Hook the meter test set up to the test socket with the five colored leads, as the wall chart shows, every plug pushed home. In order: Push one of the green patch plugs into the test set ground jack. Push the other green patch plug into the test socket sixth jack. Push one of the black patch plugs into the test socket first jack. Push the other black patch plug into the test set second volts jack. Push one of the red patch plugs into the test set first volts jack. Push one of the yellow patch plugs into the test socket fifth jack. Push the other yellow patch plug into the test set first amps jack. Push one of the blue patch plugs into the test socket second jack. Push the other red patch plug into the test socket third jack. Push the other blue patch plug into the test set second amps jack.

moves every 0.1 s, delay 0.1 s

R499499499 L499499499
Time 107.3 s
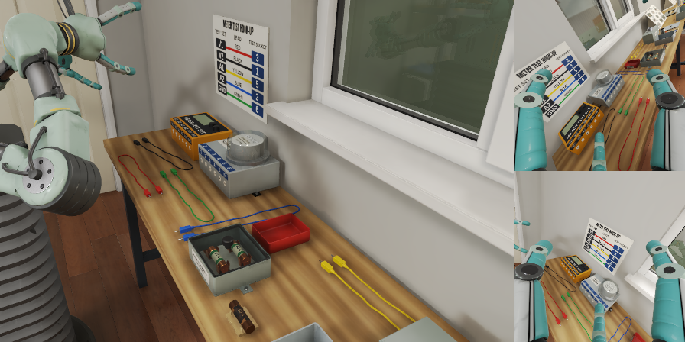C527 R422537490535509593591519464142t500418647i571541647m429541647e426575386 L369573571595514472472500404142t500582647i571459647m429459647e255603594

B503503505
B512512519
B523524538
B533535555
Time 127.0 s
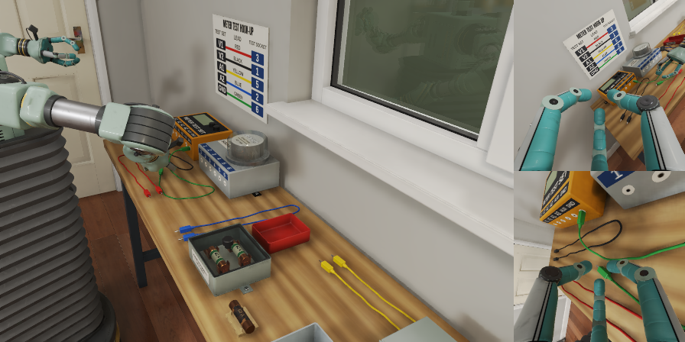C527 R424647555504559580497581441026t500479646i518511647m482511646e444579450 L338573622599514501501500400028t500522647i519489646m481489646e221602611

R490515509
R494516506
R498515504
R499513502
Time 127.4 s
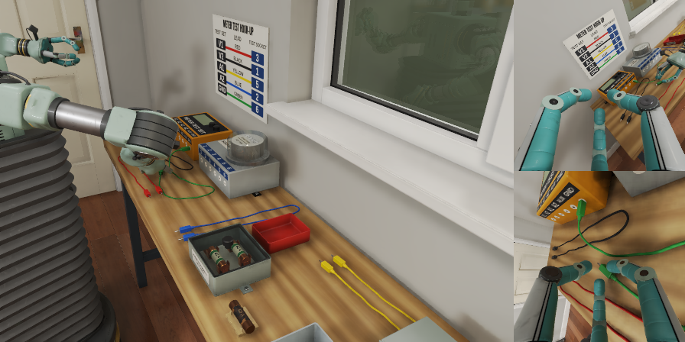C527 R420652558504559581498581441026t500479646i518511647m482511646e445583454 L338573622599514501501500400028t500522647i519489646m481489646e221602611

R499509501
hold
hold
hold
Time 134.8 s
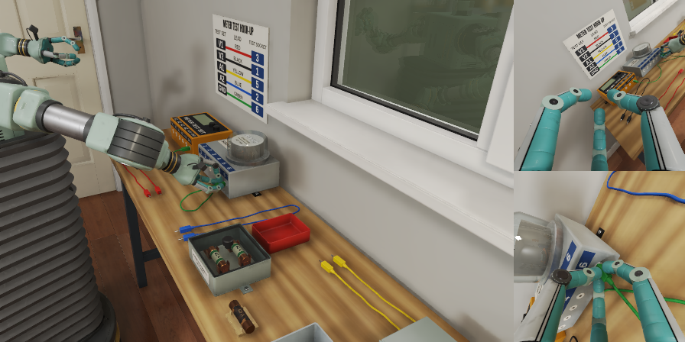C527 R472647521575555536450583476007t500495642i514505646m487506645e440582439 L338573622599515502502500400028t500522647i519489646m481489646e222602611

R486474499502492496500t500489503i506506500m493505501
R478466510503486494500t500488504i506506500m495504501
R470467525504481494500t500490503i504504500m496503501
R462474539504477495500t500494502i501501501
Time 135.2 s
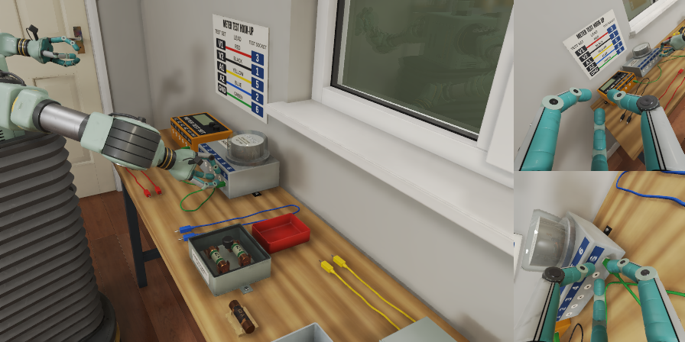C527 R468640522574552543455585474025t500482645i520511646m482511646e439580435 L338573622599514501501500400028t500522647i519489646m481489646e221602611

R456481548503475496500e507501519
R451488552502474498500t500498500e510502525
R448493553500474499500e512502533
R447496553499474500500t500499500
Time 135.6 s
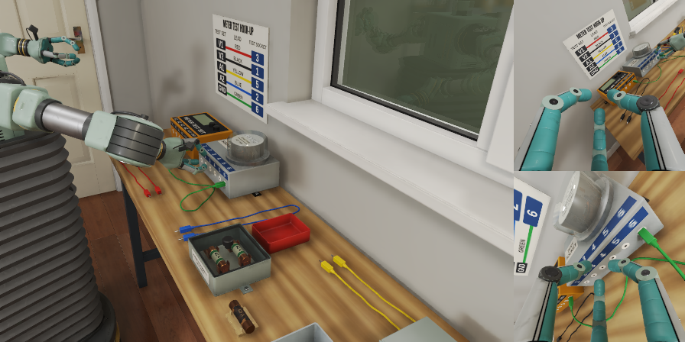C527 R453635538561548563467588466029t500478646i520512647m481511646e441580441 L338573622599514501501500400028t500522647i519489646m481489646e222603611

R447498553499475501500
R447499553499475501500
R448501554498475501500
R448502554498475501500
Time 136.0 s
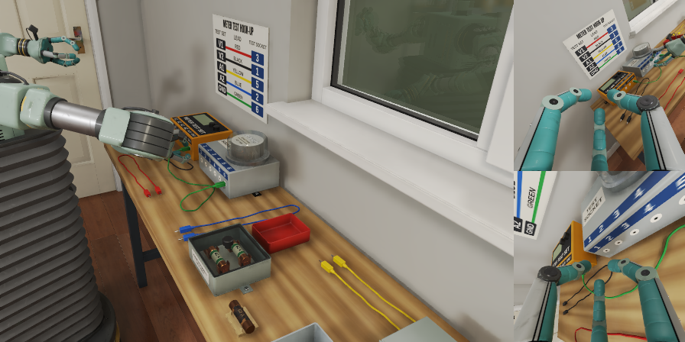C527 R440635553545549574475587458029t500478646i520512647m481511646e444581449 L338573622599514501501500400028t500522647i519489646m481489646e221602611

R449503555497475501500e508498556
R449504555497475501500e506495559
R450504556497475501500
R451505557497476501500
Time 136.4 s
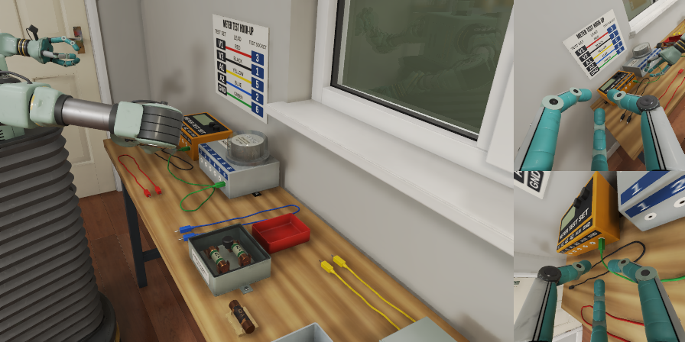C527 R424636570525552582486586450029t500478646i520512647m481511646e446582465 L338573622599514501501500400028t500522647i519489646m481489646e221602611

R452505558497476501500
R454506559496476501500
R455507560496476500500
R457509561496475500500
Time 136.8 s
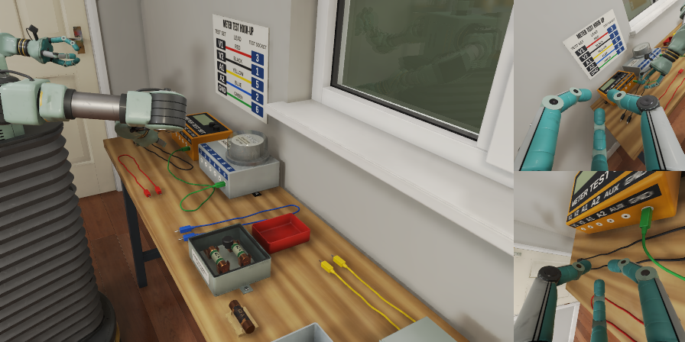C527 R408639589501555583499583445029t500478646i520512647m481511646e446578488 L338573622599514501501500400028t500522647i519489646m481489646e221602610

R459510562497475500500
R462512563498475500500
R466513563498475500500
R473513554499478500500
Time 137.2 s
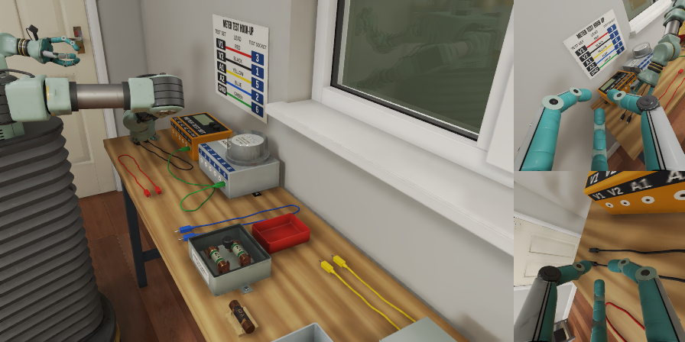C527 R397642606483558580512582444029t500478646i520512647m481511646e442575504 L338573622599514501502500400028t500522647i519489646m481489646e221602610

R479512543499481499500
R487508526500487500500
R493504513
hold
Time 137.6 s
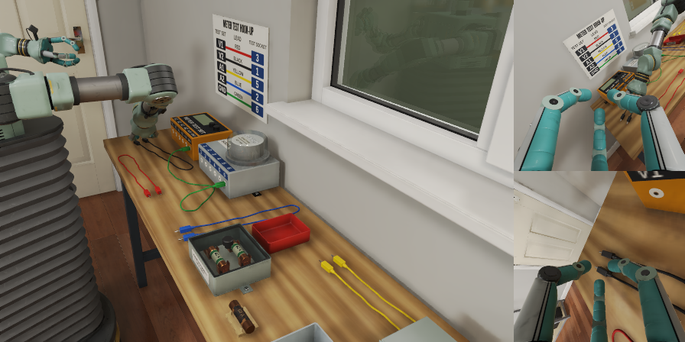C527 R390646619469559575523581446029t500477646i520512647m481511646e434572520 L338573622599514501501500400028t500522647i519489646m481489646e221602610

R499499500500499500500
hold
hold
R494503501500499500500
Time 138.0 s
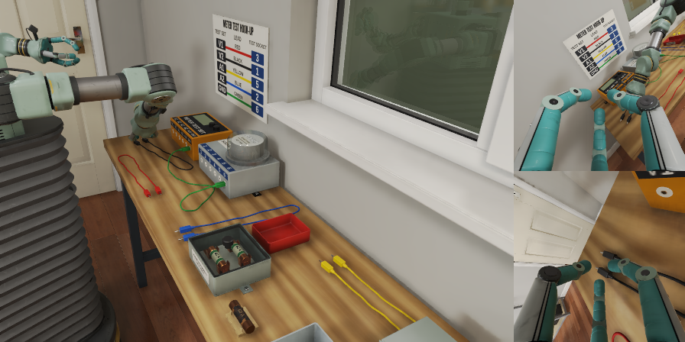C527 R390646619467559574524581446029t500478646i520512647m481511646e433572522 L338573622599514501501500400028t500522647i519489646m481489646e221602610

R488507503500498500500
R484511504500497500500
R484513504
R487515504500498500500
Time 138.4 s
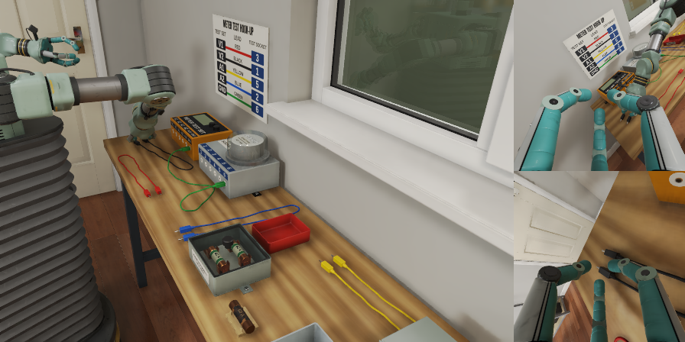C527 R386649621466559573525581447029t500477646i520512647m481511646e431575524 L338573622599514501501500400028t500522647i519489646m481489646e221602610

R491516503
R495515502
R498512501
R499508500
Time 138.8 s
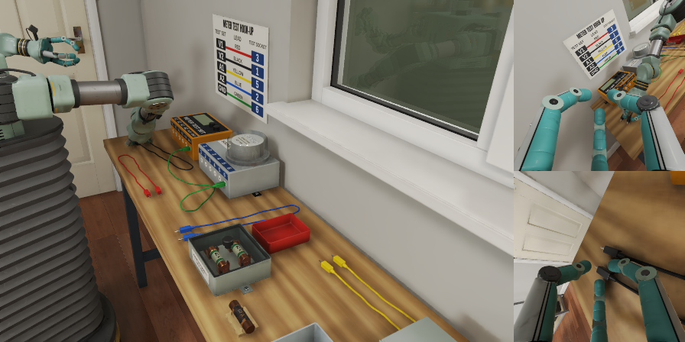C527 R384654622465559573526581447029t500477646i520512647m481511646e430578526 L338573622599514501501500400028t500522647i519489646m481489646e221602610

hold
hold
hold
R499502499t500503500i495499500m503499500
Rt500504500m504499500
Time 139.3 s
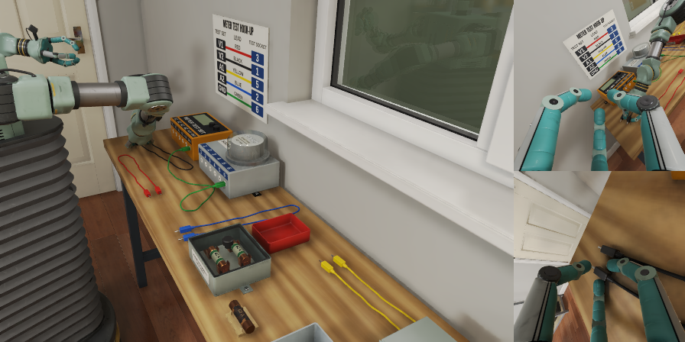C527 R384655622465559573525581447028t500478646i520510647m481510646e429580526 L338573622599514501501500400028t500522647i519489646m481489646e221602610

R500503499t500504500i495499500m504499500
Rt500504500i495499500m504499500
R500502498t500504500i495499500m504499500
R500501498t500504500i495499500m504500501
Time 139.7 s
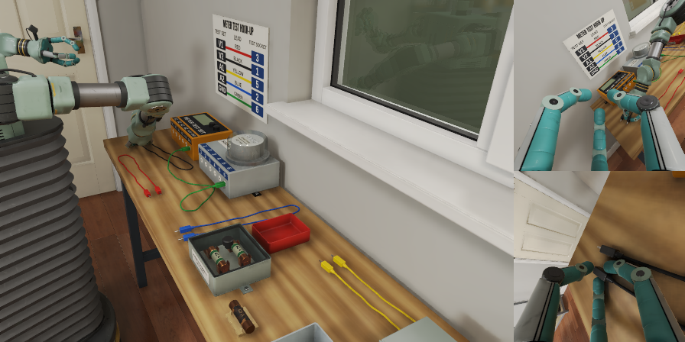C527 R384656622465559573525581447018t500482646i515507646m485507646e429581526 L338573622599514501501500400028t500522647i519489646m481489646e221602610

Rt500504500i500502500m499502500
R500498498500501500500t500504500i500502500m499503500
R503489495500505500500t500500499i497500499m502501500
R508478490500510500500t500503498i491497496m509497497
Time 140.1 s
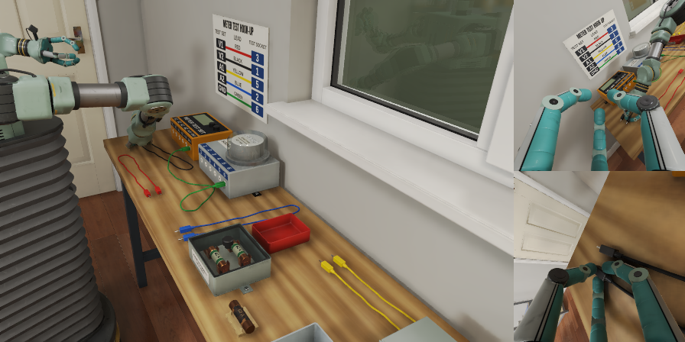C527 R384656622465559573525581447012t500487646i513506646m485506646e429581526 L338573622599514501501500400028t500522647i519489646m481489646e221602610

R516470482500517500500t500509495i484492491m516492492
R524468474500522500500t500514492i478488486m523489486
R529471467500524500500t500512493i478490486m522491486
R532476462500526500500t500509495m522492486
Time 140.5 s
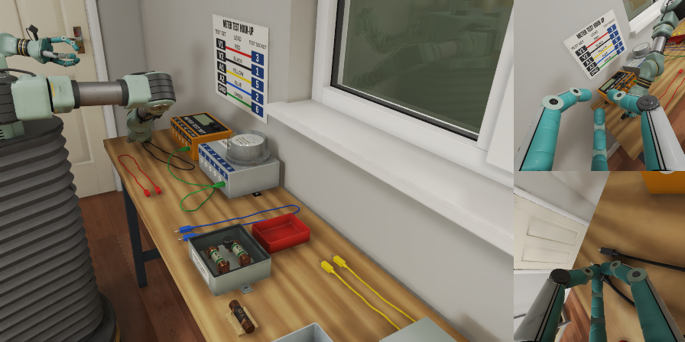C527 R388649619475559577518581444005t500493643i511503645m487503646e433578521 L338573622599514501501500400028t500522647i519489646m481489646e221602610

R534479460500526500500m523492486
R534482458501526500500
R535484457501526499500
R535485455501526499500i478492486
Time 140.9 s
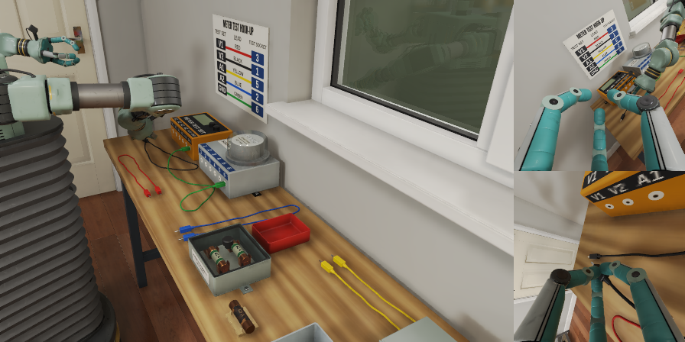C527 R399643606498559581501581441004t500494643i510503645m487503645e440578507 L338573622599514501501500400028t500522647i519489646m481489646e221602610

R535487454501526499500m523493486
R535488454501527500500
R535490453502527500500
R534492453502527499500t500507496
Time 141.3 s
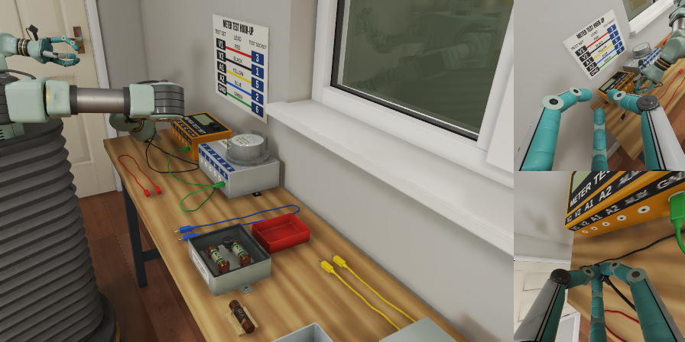C527 R409639595517558579488581443004t500494643i510503645m487503646e443579500 L338573622599514501501500400028t500522647i519489646m481489646e221602610

R534494453502526499500
R533496453501526499500
R533499454501526499500i478492486
R532502454501527499500m524493486
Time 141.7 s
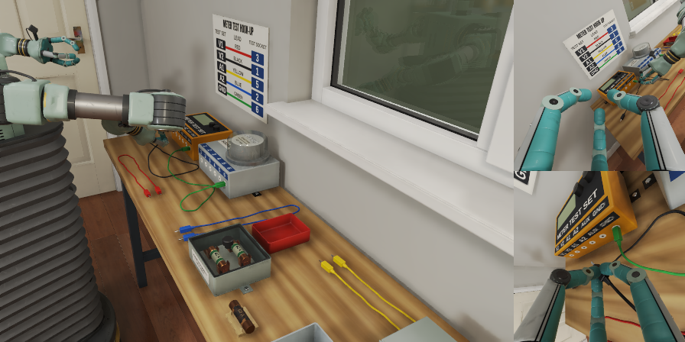C527 R419638581538557573473582450004t500494643i510503645m487503646e445583491 L338573622599514501501500400028t500522647i519489646m481489646e221602610

R532506456501527498500
R532510458501527499500m524494486
R532515463501527499500
R533519468500526499500
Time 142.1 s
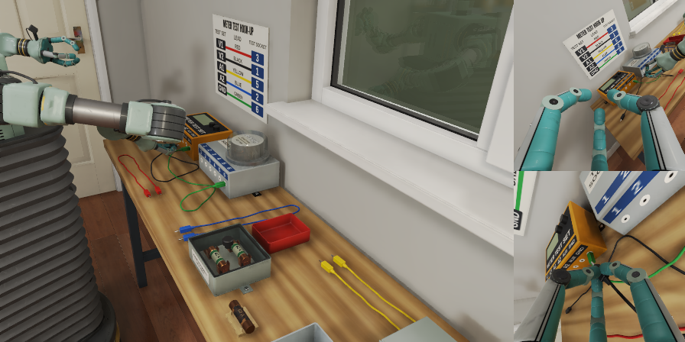C527 R430639568557556560462583459004t500494643i510503645m487503646e445588485 L338573622599514501501500400028t500522647i519489646m481489646e221602610

R531521477500524499500i478493486m524494485
R528520486500520499500
R520515494
R511509497500508500500
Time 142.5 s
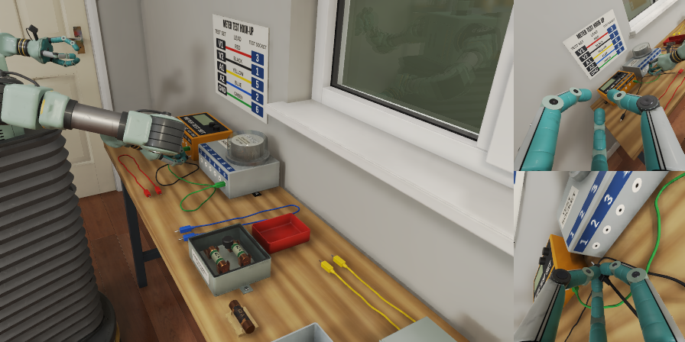C527 R439645560570555545453583470004t500494643i510503645m487503646e443594483 L338573622599514501501500400028t500522647i519489646m481489646e221602610

R505503499i477493486m525494485
hold
R500499499
hold
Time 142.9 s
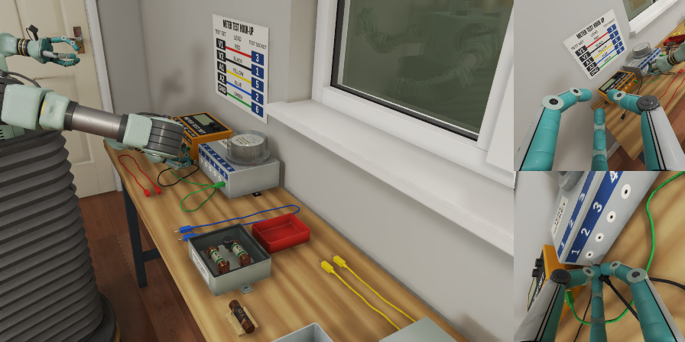C527 R442647559573555540451583474004t500494643i510503645m487503646e443596484 L338573622599514501501500400028t500522647i519489646m481489646e221602610

R500499499i476492485m526494484
R503498500500504499500t500508496i476492484e499500508
R507498501501508498500m527494483
R510498503501509498500i475492484
R510498504
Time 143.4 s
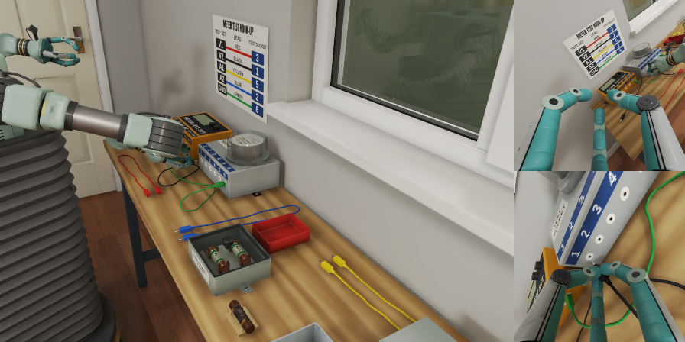C527 R444647559576554536451584477004t500494643i510503645m487504646e442597486 L338573622599514501501500400028t500522647i519489646m481489646e221602610

R508500504
R505501504
R504501503
R504499502t500507496
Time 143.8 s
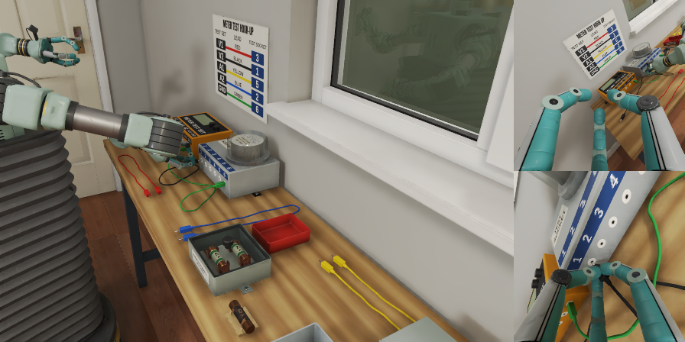C527 R446648561577554534451584478004t500494643i510503645m487504646e442597487 L338573622599514501501500400028t500522647i519489646m481489646e221602610

R504498501
Ri475492483
Rm527494483
hold
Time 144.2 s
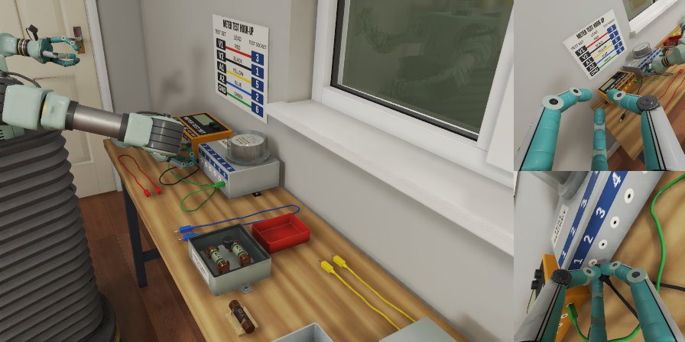C527 R447648561577554534451584478004t500494643i510504645m487504646e442597487 L338573622599514501501500400028t500522647i519489646m481489646e221602610

hold
R503498500t500506496
R505497501i475492484m527494483
R507497502
R508497503t500506497
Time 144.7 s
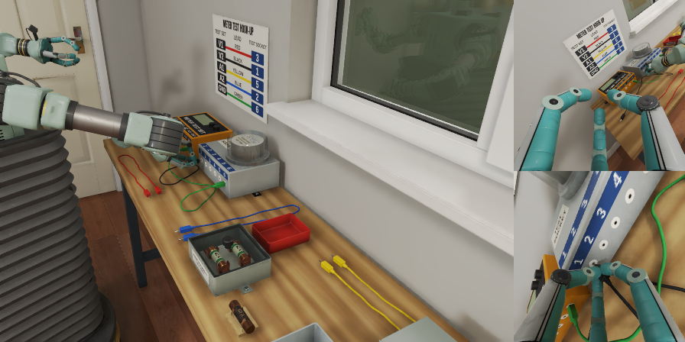C527 R448647561577554534450584478003t500495642i510504645m488504646e442596487 L338573622599514501501500400028t500522647i519489646m481489646e221602611

R508498503
R509498503t500505497
R510498504
R511498504
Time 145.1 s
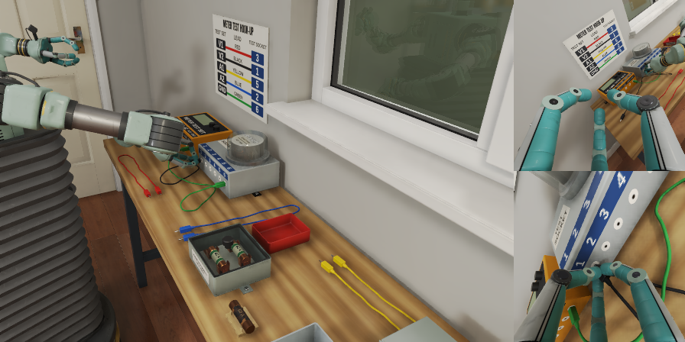C527 R449647562577554534450584478003t500495642i510504645m488505646e442595487 L338573622599514501501500400028t500522647i519489646m481489646e221602611

Rt500504498
hold
hold
Ri474492483
Rm527493483
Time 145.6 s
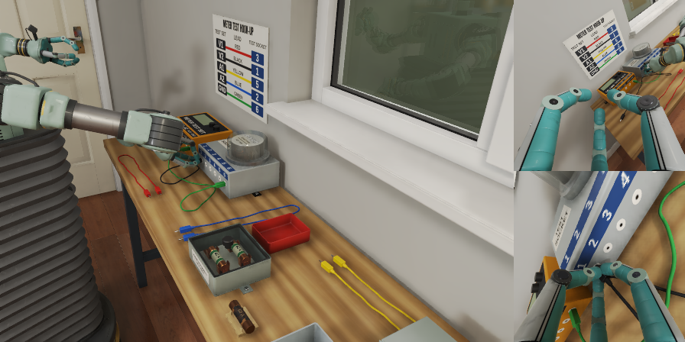C527 R450647563577555534450584478003t500495642i511504645m488505645e442595487 L338573622599514501501500400028t500522647i519489646m481489646e222602611

hold
Rt500502499i481492488m521494488
R502499500t500501500i493498497m508498497
R498499498t500499500i500501500m499500500
Rt500497500i501501500m498501500
R496498497500499500500t500496500i502501500m497501500
R491489495500495501500t500495501i503502500m497502500
R486478494500489501500t500489502i507506500m494505500
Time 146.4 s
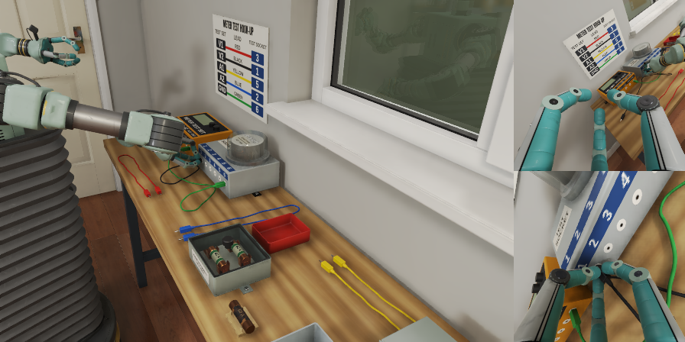C527 R450647563577554534451584478009t500493642i513505646m485506646e442595487 L338573622599514501501500400028t500522647i519489646m481489646e222602611

R484470496499483501500t500489503m496504500
R484469501499478502500t500491503i504504501
R485473508499475502500t500495502m499501501
R484478515499474502500t500497502m500501501e508469483
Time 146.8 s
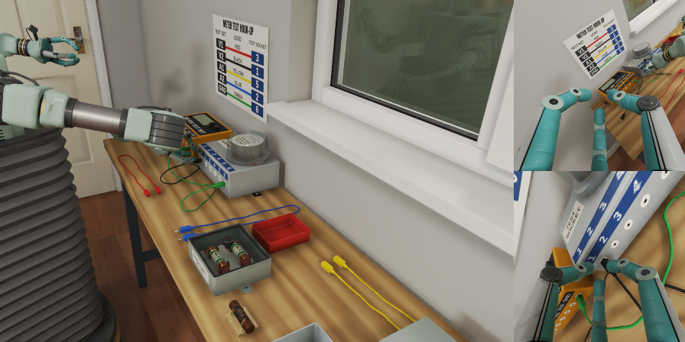C527 R445641562571555543453583471026t500481645i519510646m481510646e444590482 L338573622599514501501500400028t500522647i519489646m481489646e221602610

R483483522499473501500t500498501e506473489
R481487528499473501500e504478496
R478491533499472501500
R475495538500472501500
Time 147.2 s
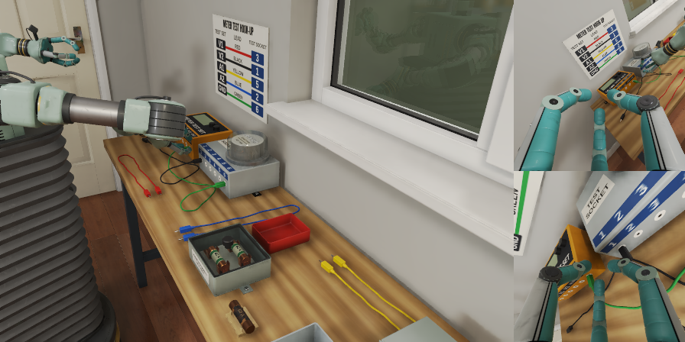C527 R440635568557557560461582458029t500478647i520511647m481511647e446582478 L338573622599514501501500400028t500522647i519489646m481489646e221602611

R472498542500472500500
R470501545500472500500
R468503548500472500500
R466506549500473500500
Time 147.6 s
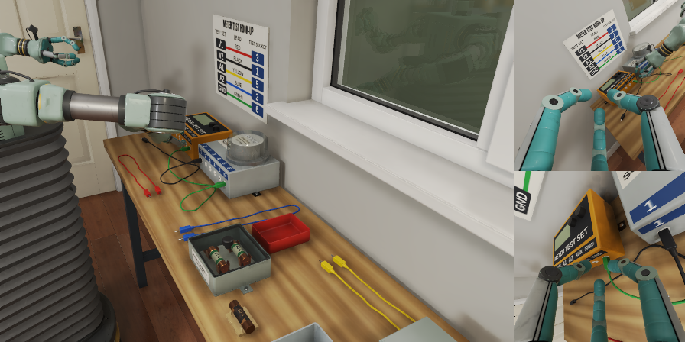C527 R432635580538558573474582449029t500478647i520511647m481511647e446579481 L338573622599514501501500400028t500522647i519489646m481489646e221602611

R464508551500473501500
R462509553500473500500
R461510554500472501500
R460511554500472500500
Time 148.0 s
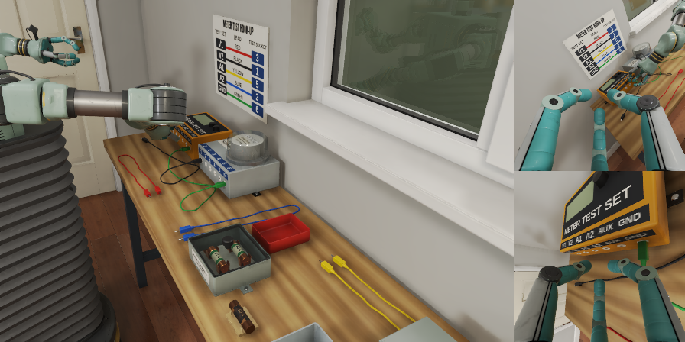C527 R422637596516558580489581443029t500478647i520511647m481511647e445578492 L338573622599514501501500400028t500522647i519489646m481489646e221602611

R460512552500472500500
R460512551501473500500
R461513548500473500500
R463513545500473500500
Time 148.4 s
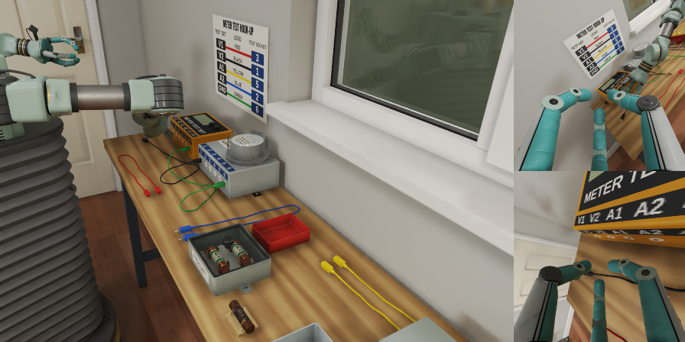C527 R408642614491558581507581442029t500478647i520511647m481511647e439575511 L338573622599514501502500400028t500522647i519489646m481489646e221602611

R468512536500476500500
R475510526500480500500
R484506515500486500500
hold
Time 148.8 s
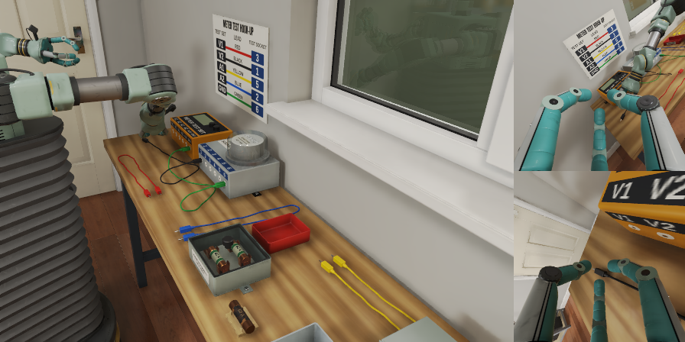C527 R398646625472559576521581445029t500478647i520511647m481511647e431572525 L338573622599514501502500400028t500522647i519489646m481489646e221602611

hold
hold
hold
hold
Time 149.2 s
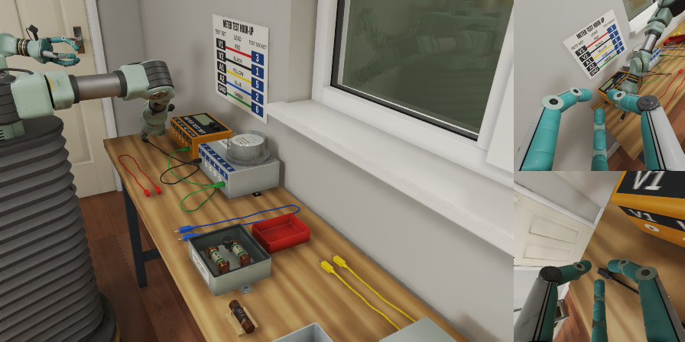C527 R396647626468559574524581446029t500478647i520511647m481511647e430571526 L338573622599514501501500400028t500522647i519489646m481489646e221602611

R493503500
R488506501500499501500
R484511503
R484513503
R488515503500499500500
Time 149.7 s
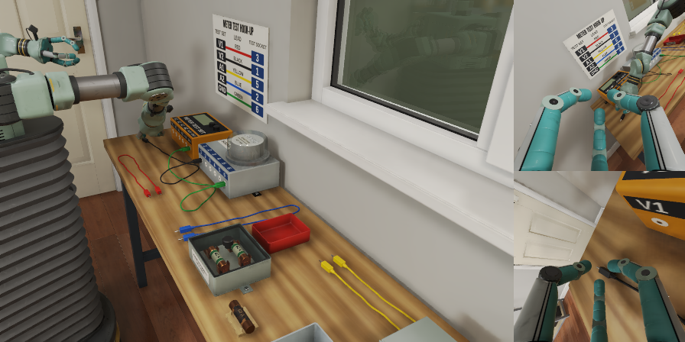C527 R393649627467559574524581446029t500478647i520511647m481511647e429574528 L338573622599514501501500400028t500522647i519489646m481489646e221602611

R492516502
R496515502
R498513501
R499508500
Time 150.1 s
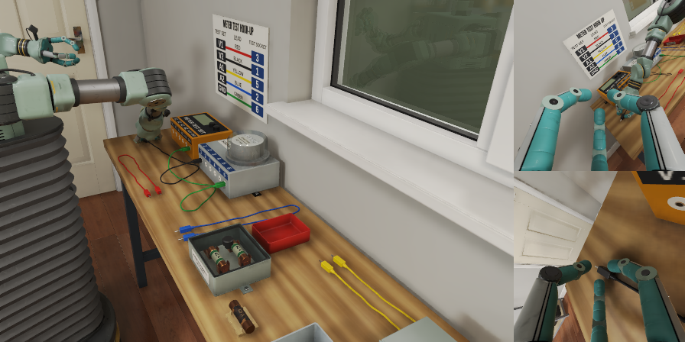C527 R391653628467559574524581446029t500478647i520511647m481511647e427578529 L338573622599514501501500400028t500522647i519489646m481489646e221602611

hold
hold
Rm499502500
Ri500502500
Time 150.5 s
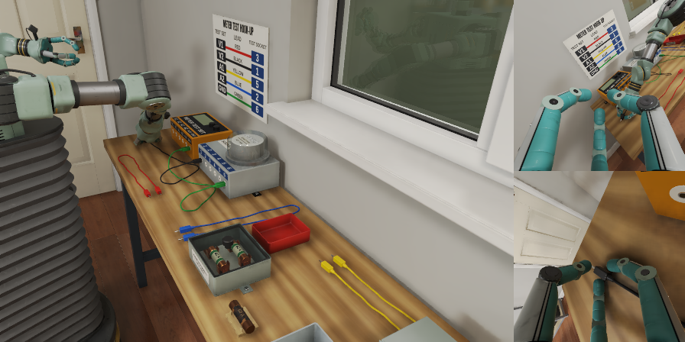C527 R391655628467559574524581447028t500478647i520510646m481510646e427580529 L338573622599514501501500400028t500522647i519489646m481489646e221602611

hold
Rt500505500i496500501m503500501
R500501498i496500501
R500502498t500505500i496499501m504499501
R500503499t500505500i495499500m505499500
Rt500505500i494499500m505499500
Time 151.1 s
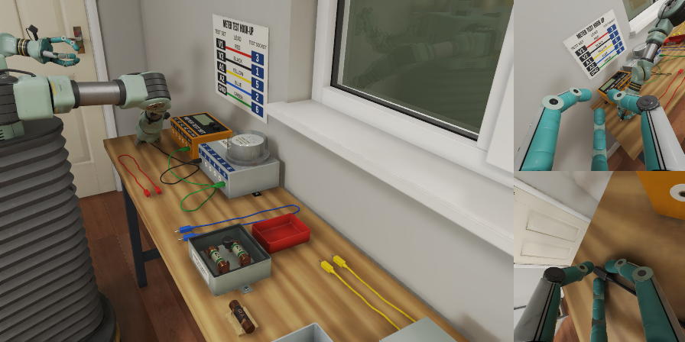C527 R390655628467559574524581447020t500483647i517508647m484508647e427580529 L338573622599514501501500400028t500522647i519489646m481489646e221602611

Rt500505500i494499500m505499500
R500501498t500502499i497500499m502500499
Rt500506496i491497495m509497495
R500498498500501500500t500511494i484493490m517493490
